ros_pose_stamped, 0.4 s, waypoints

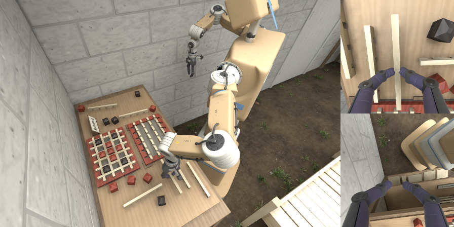R 360 -136 980, 0 0 -100, -76 65 0, 20, tips 0 -19 146, 0 18 147. L 84 547 862, 0 0 -100, 44 90 0, 6, tips 0 12 145, 0 -11 146. Base. Camera -111 870 1718, 37 -58 -73, -84 -55 1
right_pose: {position: {x: 0.3597, y: -0.1362, z: 0.9803}, orientation: {x: 0.419, y: -0.908, z: 0.001, w: 0.001}}
right_gripper: {position: 0.0204}
right_thumb: {thumb_x: 0.0000, thumb_y: -0.0188, thumb_z: 0.1461}
right_index: {index_x: 0.0000, index_y: 0.0182, index_z: 0.1465}
left_pose: {position: {x: 0.0837, y: 0.5471, z: 0.8620}, orientation: {x: 0.226, y: 0.974, z: 0.001, w: 0.001}}
left_gripper: {position: 0.0057}
left_thumb: {thumb_x: 0.0000, thumb_y: 0.0116, thumb_z: 0.1454}
left_index: {index_x: 0.0000, index_y: -0.0108, index_z: 0.1458}
base: {forward: 0.0000, left: 0.0000, turn_left: 0.000}

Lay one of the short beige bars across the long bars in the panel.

right_pose: {position: {x: 0.3599, y: -0.1364, z: 0.9804}, orientation: {x: 0.419, y: -0.908, z: 0.001, w: 0.001}}
right_gripper: {position: 0.0209}
right_index: {index_x: 0.0000, index_y: 0.0187, index_z: 0.1462}
left_pose: {position: {x: 0.1281, y: 0.5181, z: 0.9018}, orientation: {x: 0.116, y: 0.993, z: -0.001, w: 0.000}}
left_gripper: {position: 0.0000}
left_thumb: {thumb_x: 0.0000, thumb_y: -0.0070, thumb_z: 0.1365}
left_index: {index_x: 0.0000, index_y: 0.0153, index_z: 0.1318}
